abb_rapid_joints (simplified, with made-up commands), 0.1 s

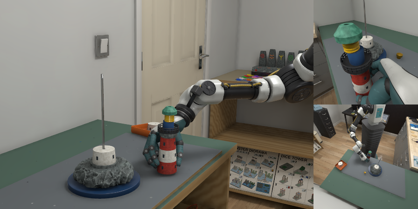R joints -4 40 98 71 -46 13, 457 -319 889, 10 64 -76, 99 -12 3, 43, tips 15 15 124, 24 72 125, 6 74 126, -11 43 56, -22 42 51. Torso joints 432. Base. Camera 764 613 1268, -28 -93 -22, -96 29 1
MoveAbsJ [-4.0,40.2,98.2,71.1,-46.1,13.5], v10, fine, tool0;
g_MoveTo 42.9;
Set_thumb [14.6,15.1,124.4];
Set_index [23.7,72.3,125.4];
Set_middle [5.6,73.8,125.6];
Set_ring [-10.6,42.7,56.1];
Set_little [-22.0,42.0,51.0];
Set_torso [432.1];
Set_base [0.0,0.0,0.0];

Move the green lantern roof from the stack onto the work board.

MoveAbsJ [-3.7,39.7,97.5,71.0,-46.2,12.8], v30, fine, tool0;
g_MoveTo 28.0;
Set_thumb [16.2,37.1,120.4];
Set_index [22.7,62.6,123.4];
Set_middle [6.2,62.6,122.3];
Set_ring [-10.8,43.0,55.9];
Set_little [-21.2,41.1,51.4];
Set_base [0.0,0.1,0.0];
